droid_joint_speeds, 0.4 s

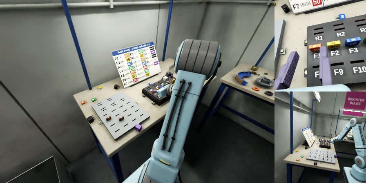R joints 64 24 -2 122 77 65 19, 407 -372 92, 90 1 -44, 1 -100 1, 42. Torso joints 425. Base. Head -38 38. Camera 7 131 562, 61 -49 -62, -62 -78 0

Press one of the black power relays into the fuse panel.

[0.06, 0.02, 0.08, 0.01, 0.03, -0.03, -0.03, 0.42, 0.045, 0.000, 0.000, 0.000, 0.00, 0.00]
